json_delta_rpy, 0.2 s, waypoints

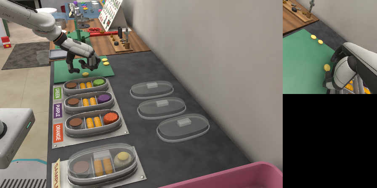R 404 341 25, 3 2 -100, 96 28 4, 27, tips 23 33 155, 23 100 156, 9 62 106, -14 57 94, -30 55 84. Base. Camera 666 -704 563, 1 84 -54, 100 -1 1

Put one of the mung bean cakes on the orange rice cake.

{"arm": {"position": {"x": 0.0, "y": 0.0, "z": -20.0}, "rotation": {"roll": -0.1, "pitch": -0.3, "yaw": -0.1}, "grip": 0.17, "thumb": {"thumb_x": 0.0, "thumb_y": 5.0, "thumb_z": 0.0}, "index": {"index_x": 0.0, "index_y": -2.0, "index_z": 0.0}, "middle": {"middle_x": 0.0, "middle_y": 0.0, "middle_z": 0.1}, "ring": {"ring_x": -0.1, "ring_y": 0.4, "ring_z": -0.2}, "little": {"little_x": 0.3, "little_y": 0.0, "little_z": -0.3}}, "base": {"forward": -0.3, "left": 0.4, "turn_left": 0.0}}
